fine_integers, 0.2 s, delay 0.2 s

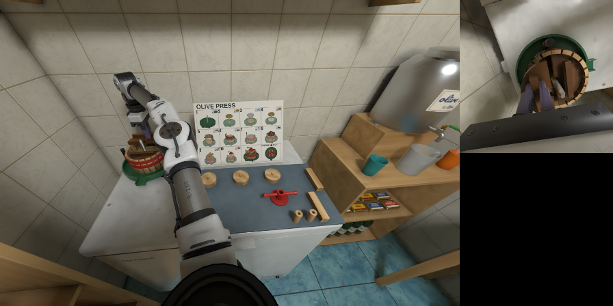R 881 273 155, 0 0 -100, -100 4 0, 13. Base. Head -8 41. Camera 254 -11 548, 75 -11 -65, -14 -99 0
88089,27253,15508,21743,-22655,63,1315,0,0,0,-1401,7135

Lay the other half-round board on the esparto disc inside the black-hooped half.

86575,27380,14840,21861,-22665,-53,15,0,0,-1,-1404,7135
